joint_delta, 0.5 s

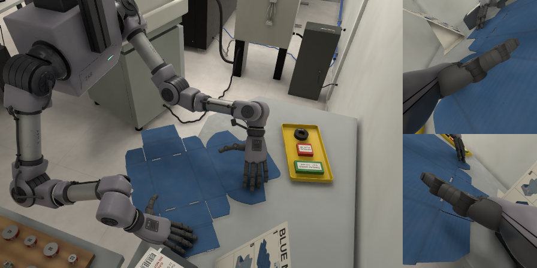R joints -6 28 119 35 -73 -8, 446 -331 788, 1 1 -100, 93 37 1, 96, tips 120 30 46, 30 141 100, 5 155 100, -20 142 100, -44 122 86. L joints 42 -15 59 23 -84 -65, 625 28 793, 3 -2 -100, -28 96 -3, 96, tips 120 -30 46, 30 -139 102, 5 -154 102, -19 -130 108, -43 -118 89. Torso joints 391. Base. Camera 719 -696 1695, -25 66 -71, 93 37 1

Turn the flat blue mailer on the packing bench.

R564429456471411436490t500500500i499490509m500496502r501492508l500499500 L481520530497485521500t500500501i500500500m500500499r500502504l499496497 T499 B500500499
